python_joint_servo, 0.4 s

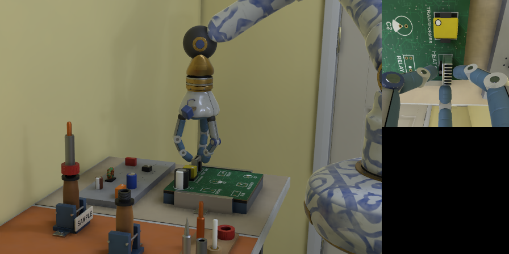R joints -100 -54 -123 103 -53 56 46, 417 -292 65, -1 2 -100, 70 -72 -2, 24, tips 0 -21 146, 18 10 146, -17 9 146. Torso joints 541. Base. Camera 419 1029 455, 1 -97 -24, -100 -2 2
arm.servo_j([-1.751, -0.938, -2.153, 1.803, -0.933, 0.978, 0.804])
arm.gripper.move(0.024)
arm.move_thumb(0.000, -0.021, 0.146)
arm.move_index(0.018, 0.010, 0.146)
arm.move_middle(-0.017, 0.009, 0.146)
torso.move(0.541)
base.move(0.000, 0.000, 0.000)

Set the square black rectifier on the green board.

arm.servo_j([-1.726, -0.896, -2.105, 1.795, -0.887, 1.028, 0.777])
arm.gripper.move(0.028)
arm.move_thumb(0.000, -0.022, 0.146)
arm.move_index(0.019, 0.011, 0.146)
arm.move_middle(-0.019, 0.011, 0.147)
